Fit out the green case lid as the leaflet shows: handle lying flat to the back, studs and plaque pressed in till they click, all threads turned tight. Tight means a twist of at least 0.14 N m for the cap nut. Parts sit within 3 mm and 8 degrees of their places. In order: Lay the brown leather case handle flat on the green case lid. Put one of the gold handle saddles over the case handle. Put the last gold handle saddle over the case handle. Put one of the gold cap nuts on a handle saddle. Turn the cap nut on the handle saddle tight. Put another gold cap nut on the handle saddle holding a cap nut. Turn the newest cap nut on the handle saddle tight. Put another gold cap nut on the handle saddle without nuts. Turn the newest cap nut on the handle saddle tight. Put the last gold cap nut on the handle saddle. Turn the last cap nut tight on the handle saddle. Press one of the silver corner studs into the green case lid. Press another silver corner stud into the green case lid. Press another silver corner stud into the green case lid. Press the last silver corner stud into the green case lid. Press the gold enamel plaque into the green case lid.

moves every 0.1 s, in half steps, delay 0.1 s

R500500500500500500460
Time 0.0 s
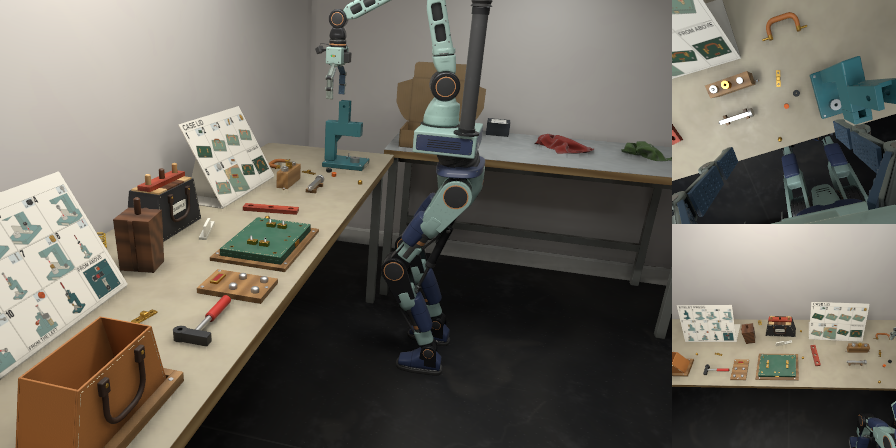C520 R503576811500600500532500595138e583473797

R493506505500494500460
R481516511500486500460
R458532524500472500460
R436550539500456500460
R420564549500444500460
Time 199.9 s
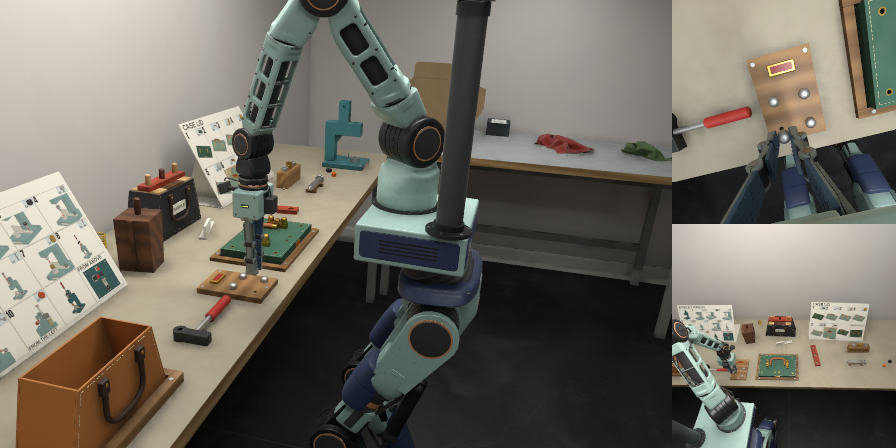C520 R457632554499600500526501597018e495487530

R489484619
R490496621e465514554
R490500621e462520553
R489500624e462522559
R491500623e464522563
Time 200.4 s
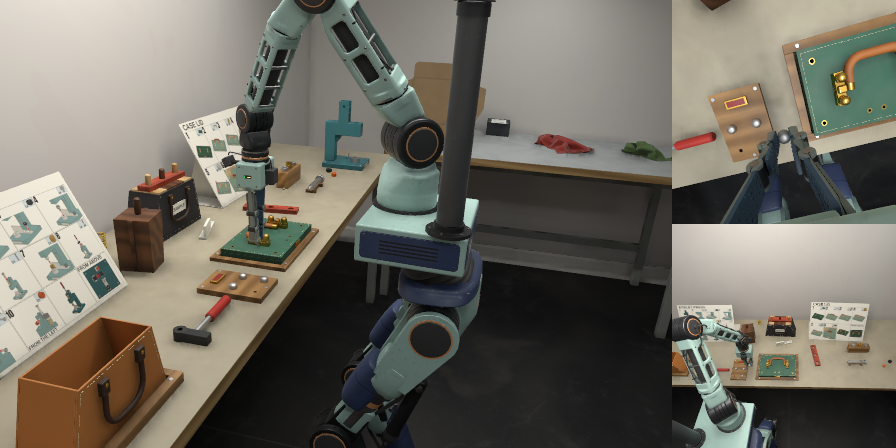C520 R455627585500600499526501597018e490487545

R491502623e465526565
R490502621e469530565
R491500623e470534567
R490500621501502502500e474536567
R490500621
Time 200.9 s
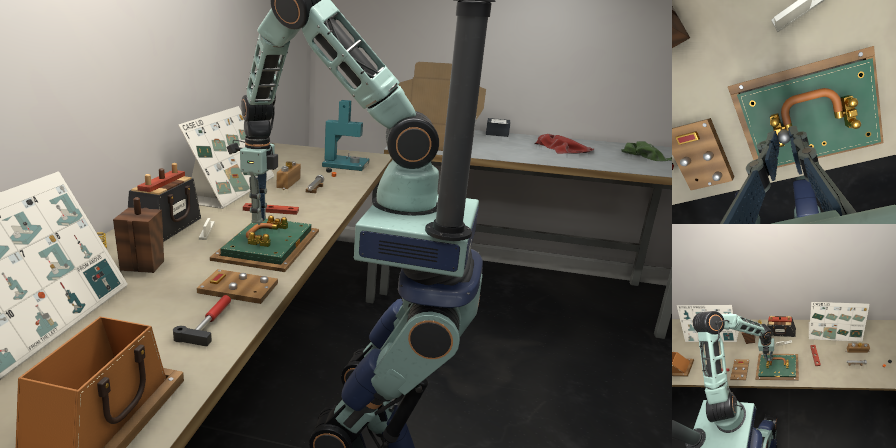C520 R453627619501600499526500597018e480495564

R490502621
R489504619
R491520608
R493536590
R496542551e487544539
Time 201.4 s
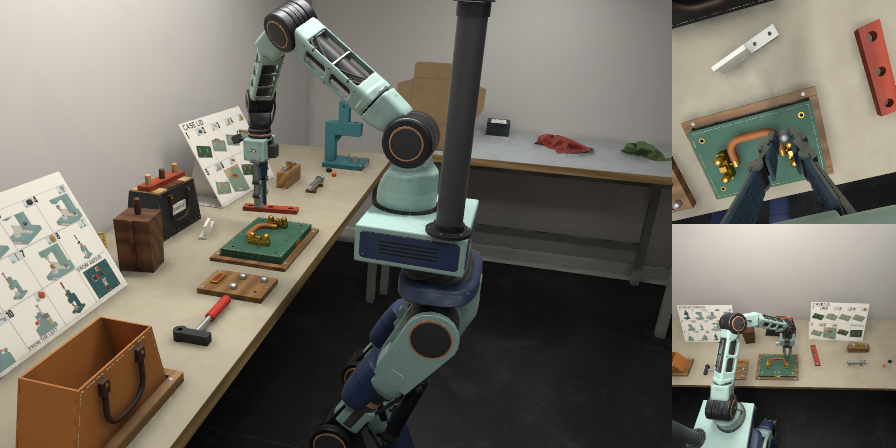C520 R450629652501600499527501596018e475509585

R498536518e489526515
R500520500e494510502
hold
R499500498
hold
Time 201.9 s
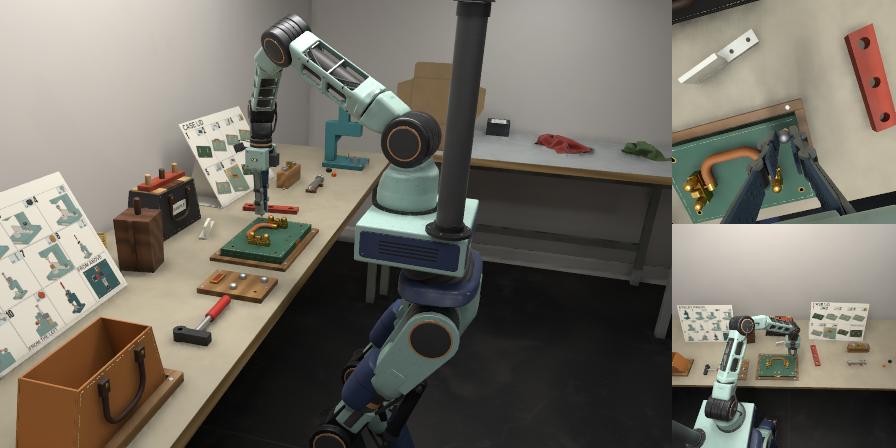C520 R450636658500600500527500596018e473516591

R500502500
R502508499
R503516501
R503520501
R503518501
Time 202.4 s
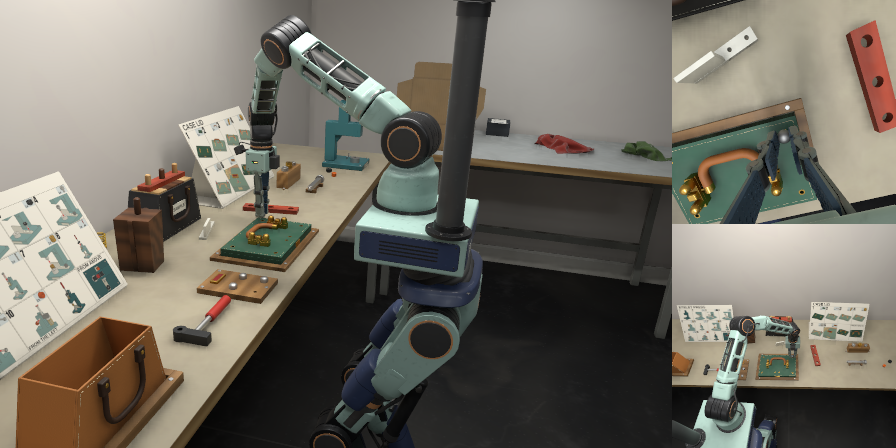C520 R450639659500600500527500596018e472517591

R502516499
R499514498
R500508500
R500504500
hold
hold
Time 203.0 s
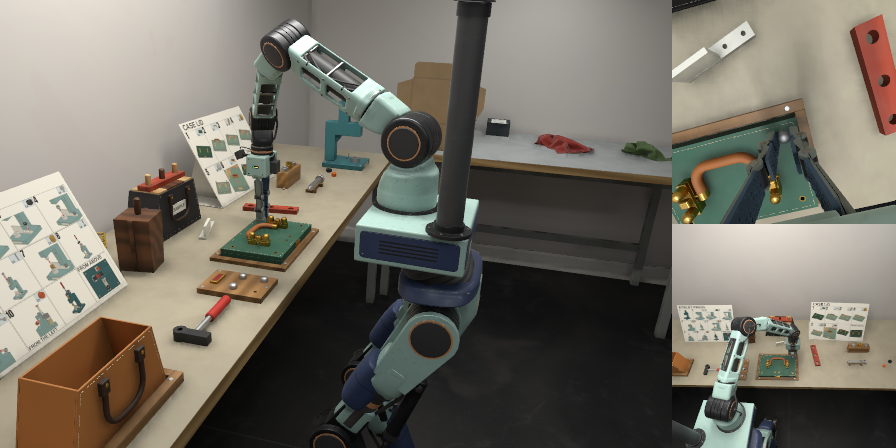C520 R450642659500600500527500596018e472518592

R500510500
R500516500
R500522500
R500526500
R500526500
hold
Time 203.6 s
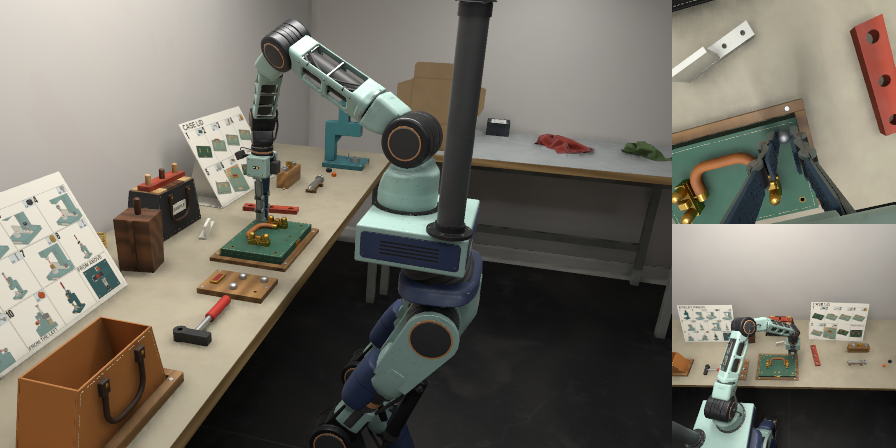C520 R450642659499600500527500596018e472519593

hold
R500516500
R500508500
R500500500
R500492500
R500490500
hold
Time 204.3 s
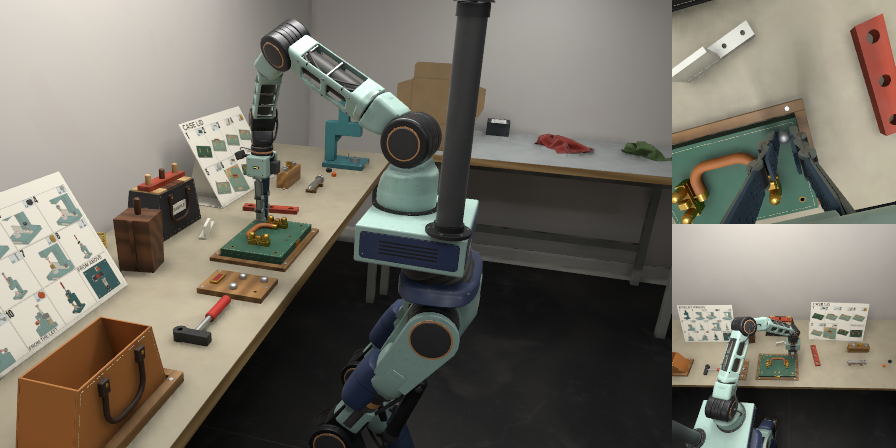C520 R450642659500600500527500596018e472518593

hold
hold
R498500501
R498506501500500500513
hold
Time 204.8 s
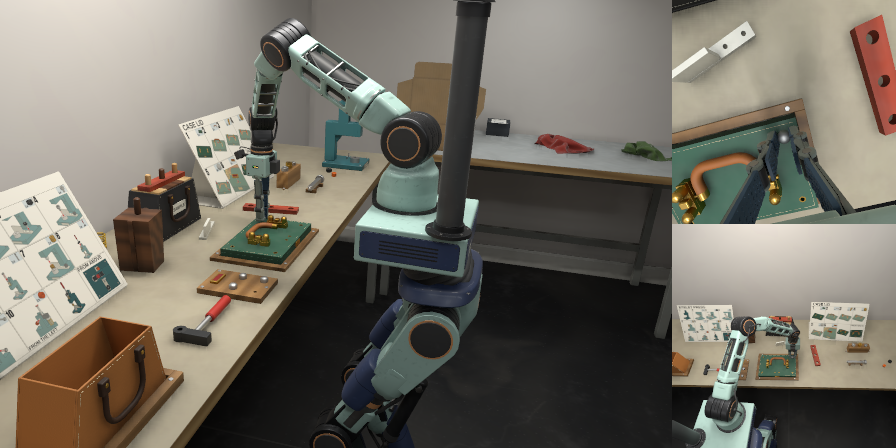C520 R450642659500600500527500596018e472518592

hold
hold
hold
hold
R502484499
R501464497
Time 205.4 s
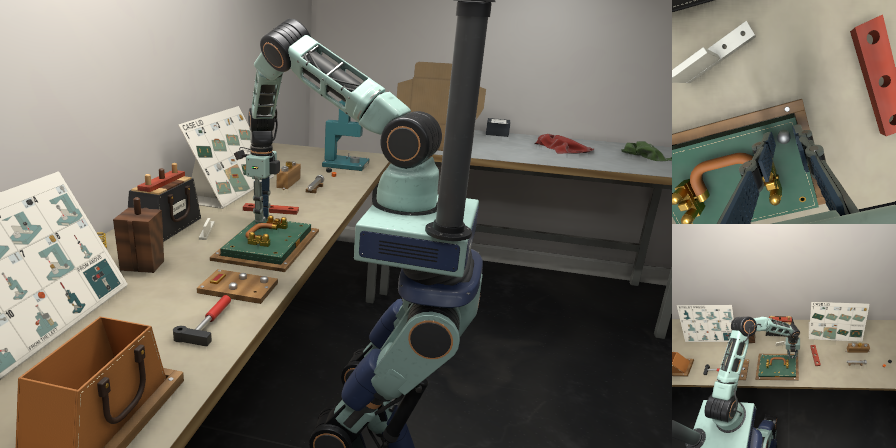C520 R450642659500600500527500596031e472518593

R502438482500500500503e510460469
R503426458e513444450
R508444424e517438436
R514476394e517442427
R515496381e517450425
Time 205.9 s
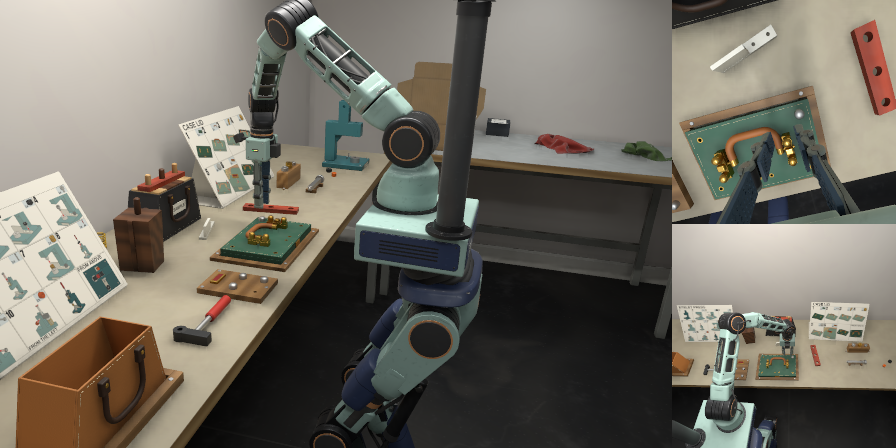C520 R452627646499600501527500596034e476506582

R516498378e519454426
R516500378e523460431
R516500377e528464432
R513500382
R513500382
